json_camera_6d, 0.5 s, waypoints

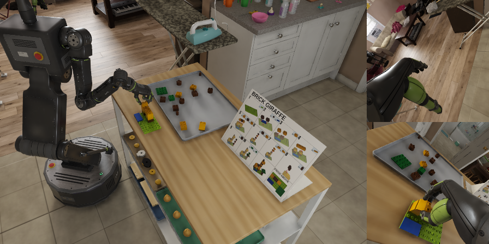R -210 -109 1539, 0 72 69, 89 -31 32, 26, tips 16 26 124, 24 67 125, 7 67 126, -10 43 56, -22 42 51. L -898 -697 1808, 0 73 69, -20 67 -71, 96, tips 15 12 123, 21 -106 124, 4 -106 125, -13 -107 122, -28 -104 102. Base. Camera 1070, 0 -73 -69
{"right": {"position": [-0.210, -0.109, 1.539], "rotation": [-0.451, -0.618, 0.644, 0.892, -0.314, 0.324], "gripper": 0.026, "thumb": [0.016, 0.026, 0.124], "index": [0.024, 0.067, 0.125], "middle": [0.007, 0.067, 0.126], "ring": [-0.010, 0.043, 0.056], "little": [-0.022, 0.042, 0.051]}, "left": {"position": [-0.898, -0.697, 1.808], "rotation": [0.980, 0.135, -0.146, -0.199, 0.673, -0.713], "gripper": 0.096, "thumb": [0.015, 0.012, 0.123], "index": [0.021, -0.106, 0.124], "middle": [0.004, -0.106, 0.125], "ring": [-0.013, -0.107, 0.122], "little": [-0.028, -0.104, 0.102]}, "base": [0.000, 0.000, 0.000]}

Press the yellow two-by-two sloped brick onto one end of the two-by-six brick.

{"right": {"position": [-0.210, -0.107, 1.543], "rotation": [-0.454, -0.597, 0.661, 0.891, -0.319, 0.323], "gripper": 0.011, "thumb": [0.018, 0.051, 0.116], "index": [0.022, 0.052, 0.121], "middle": [0.006, 0.053, 0.120], "ring": [-0.010, 0.042, 0.056], "little": [-0.021, 0.042, 0.051]}, "left": {"position": [-0.898, -0.697, 1.808], "rotation": [0.980, 0.136, -0.145, -0.199, 0.672, -0.713], "gripper": 0.096, "thumb": [0.015, 0.012, 0.123], "index": [0.021, -0.106, 0.124], "middle": [0.004, -0.106, 0.125], "ring": [-0.013, -0.107, 0.122], "little": [-0.028, -0.104, 0.102]}, "base": [0.000, 0.000, 0.000]}
